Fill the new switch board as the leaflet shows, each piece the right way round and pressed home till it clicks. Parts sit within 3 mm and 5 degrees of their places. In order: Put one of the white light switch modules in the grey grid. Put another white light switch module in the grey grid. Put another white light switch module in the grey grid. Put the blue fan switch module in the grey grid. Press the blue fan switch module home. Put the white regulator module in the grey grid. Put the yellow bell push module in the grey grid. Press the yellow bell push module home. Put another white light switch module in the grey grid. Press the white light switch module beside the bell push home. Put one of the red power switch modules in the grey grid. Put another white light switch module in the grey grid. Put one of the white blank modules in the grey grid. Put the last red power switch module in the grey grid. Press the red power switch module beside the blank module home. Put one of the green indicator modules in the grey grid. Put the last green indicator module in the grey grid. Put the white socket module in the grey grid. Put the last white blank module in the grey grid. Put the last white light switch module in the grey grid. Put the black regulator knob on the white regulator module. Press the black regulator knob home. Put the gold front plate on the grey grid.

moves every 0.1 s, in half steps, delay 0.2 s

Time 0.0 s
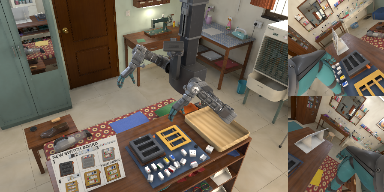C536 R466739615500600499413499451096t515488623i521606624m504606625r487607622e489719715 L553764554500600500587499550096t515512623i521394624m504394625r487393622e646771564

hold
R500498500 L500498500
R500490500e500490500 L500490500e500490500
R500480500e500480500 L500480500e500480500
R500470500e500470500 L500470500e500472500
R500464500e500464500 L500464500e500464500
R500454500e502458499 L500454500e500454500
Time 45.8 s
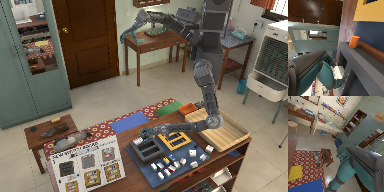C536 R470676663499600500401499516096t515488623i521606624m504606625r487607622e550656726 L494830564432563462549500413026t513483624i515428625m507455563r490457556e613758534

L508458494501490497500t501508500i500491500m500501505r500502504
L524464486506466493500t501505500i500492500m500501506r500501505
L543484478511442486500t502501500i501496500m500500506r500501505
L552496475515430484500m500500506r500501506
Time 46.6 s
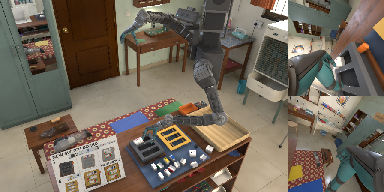C536 R470676663499600500401499516096t515488623i521606624m504606625r487607622e550656726 L506823556469575442588500452037t515489624i515418625m507456573r490459565e629768556

L534498473521424497500e481510507
L535500475520424500500e476508491
L534500473519424502500e477506493
L534500473519424507500e478508501
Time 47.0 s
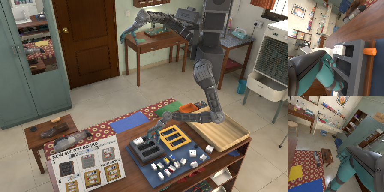C536 R470676663499600500401499516096t515488623i521606624m504606625r487607622e550656726 L515824551503585447600500505036t515488624i515418625m507456574r490459566e628773566

L535500475518424509500e481508502
L536504474516426510500e486506498
L537504471515426513500e488502493
L539504470514426516500e494502501
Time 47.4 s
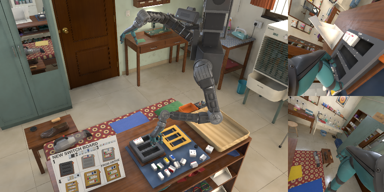C536 R470676663499600500401499516096t515488623i521606624m504606625r487607622e550656726 L524824546522592467582500557036t515488624i515418625m507456574r490459566e624774566

L542504471512426516500e497502504
L543504473509426518500e501500497
L544504472507426519500e505496491
L548506471503426521500e509496500
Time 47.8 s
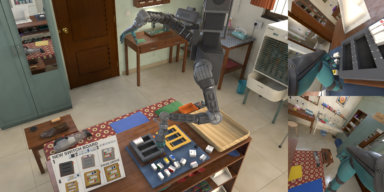C536 R470676663499600500401499516096t515488623i521606624m504606625r487607622e550656726 L532825540523597490541500591036t515488624i515418625m507456574r490459566e623775566

L550510470500426520500e511496504
L551512472498428519500e514494496
L551512472495432518500e516490486
L545512474495446513500e515492495
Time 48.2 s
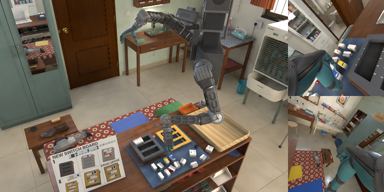C536 R470676663499600500401499516096t515488623i521606624m504606625r487607622e550656726 L542827535510599502487500599036t515488624i515418625m507456574r490459566e625774565

L533510482495462509500e511494499
L518506491497480504500e506496499
hold
hold
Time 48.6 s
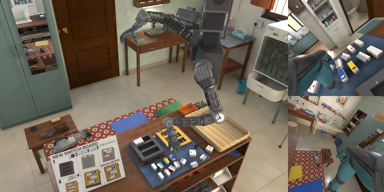C536 R470676663499600500401499516096t515488623i521606624m504606625r487607622e550656727 L550829530500600500453500588036t515488624i515418625m507456574r490459566e628772564

hold
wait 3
L494508496501498502500
L488516494501496502500
L492526497
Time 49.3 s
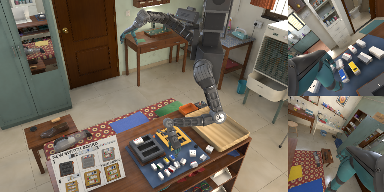C536 R470676663499600500401499516096t515488623i521606624m504606625r487607622e550656727 L550829529500600500453500588036t515488624i515418625m507456574r490459566e628772564

L497534499498498501500
L500534500
L500526500
L500514500
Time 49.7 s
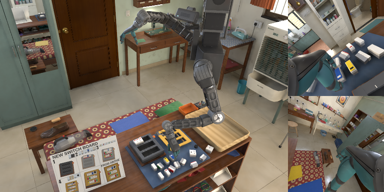C536 R470677663499600500401499516096t515488623i521606624m504606625r487607622e550656727 L549835529500600500451500587036t515488624i515418625m507456574r490459566e626773565

hold
hold
hold
hold
L503500501t500488500i500512500
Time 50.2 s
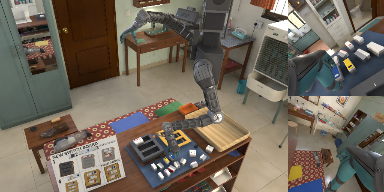C536 R470676663499600500401499516096t515488623i521606624m504606625r487607622e550656727 L549838529499600500451500587036t515488624i515418625m507456574r490459566e625774566

hold
Lt500489500i500512500
Lt500499500i500503500
Lt501491498i501510498m500500498r500500498
Lt501483497i502517496m500500497r500500497
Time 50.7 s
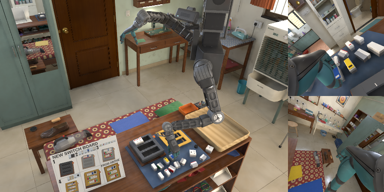C536 R470676663499600500401499516096t515488623i521606624m504606625r487607622e550656727 L549838529499600500451500587026t515482625i515425626m507456574r490459566e625774566

Lt501481496i502518496m500500497r500500497
L500496500t502478495i503520495m500500497r500500497
L498476501m500500497r500500497
L493450503i502521495m500500497r500500497e502496490
L475428516m500500497r500500497e485502487
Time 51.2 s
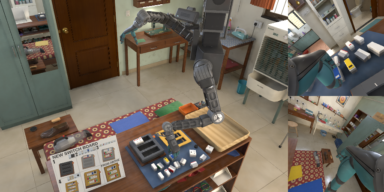C536 R470676663499600500401499516096t515488623i521606624m504606625r487607622e550656727 L549836529499600500451500587024t515481624i516427625m507456570r490459562e626773566

L455416532e463512491
L441428543502500499500m500500497r500499497e445518497
L435448546e432528530
L432460548m500500497e418540594
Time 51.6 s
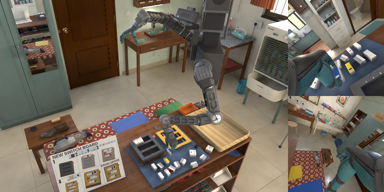C536 R470677663499600500401499516096t515488623i521606624m504606625r487607622e550656726 L542822534499600500451500587024t515481624i515427625m507456567r490459559e623774564

L421468562502498499500m500499498r500499499e398540635
L408476572e388522628
L398486575e389504597
L397498573e398492566
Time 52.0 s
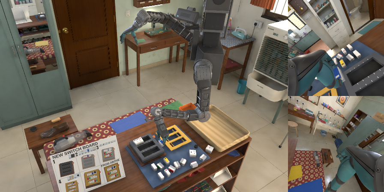C536 R470676663499600500401499516096t515488623i521606624m504606625r487607622e550656726 L524813547500600501450499586025t515481624i515427625m507455563r490458556e599782587

L403514570499498498500e412488537
L413524563e425486514
L435530546e449490495
L461528530e471494490
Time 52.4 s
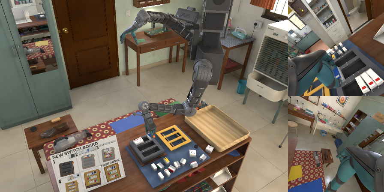C536 R470676663499600500401499516096t515488623i521606624m504606625r487607622e550656726 L506814560501600500449500586025t515481624i515427625m507455563r490458556e584781596

L484516512e489498492
hold
L500500500
Lt501479496r500499499
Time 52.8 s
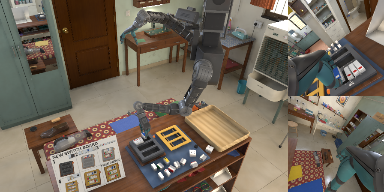C536 R470676663499600500401499516096t515488623i521606624m504606625r487607622e550656726 L498819565500600500449500586025t515481624i515427625m507455563r490458556e575779594

hold
hold
hold
L497500495501506506500
L496502491504510509500e517506481
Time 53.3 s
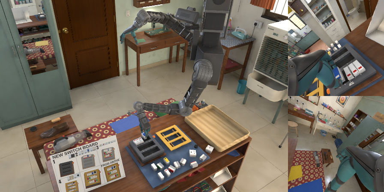C536 R470676663499600500401499516096t515488623i521606624m504606625r487607622e550656726 L498819566500600500449500586025t515481624i515427625m507455563r490457555e576779594

L498508490509506509500e517504474
L498516492511502508500e513504481
L500520496509500505500e511502490
L501520497506500504500
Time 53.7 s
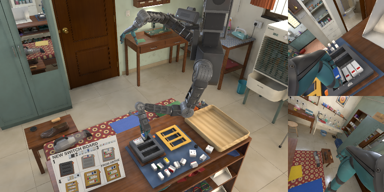C536 R470676663499600500401499516096t515488623i521606624m504606625r487607622e550656726 L497821564494600505453492588025t515481624i515427625m507455563r490457555e579780590

L500516496
L502512495500500500500
L500508500494500496500
L497508504488500494500
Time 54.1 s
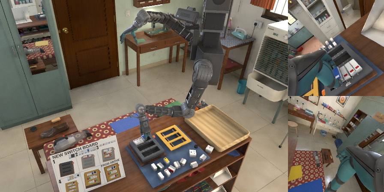C536 R470676663499600500401499516096t515488623i521606624m504606625r487607622e550656727 L498824563493599508453489588025t514481624i515427625m507455563r490457555e580780590

L496510506488500493500
L496510506490500494500
L497508504494500496500
hold
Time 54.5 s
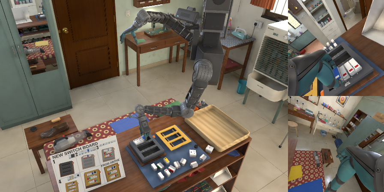C536 R470676663499600500401499516096t515488623i521606624m504606625r487607622e550656727 L497826564497600501453498588025t514481625i515427625m507455563r490457555e578780590

hold
hold
L500508500500498500500t503475493i504524493r500500501
L498516501t504463487i505535487
L498522501502496499500t505462486i506537486
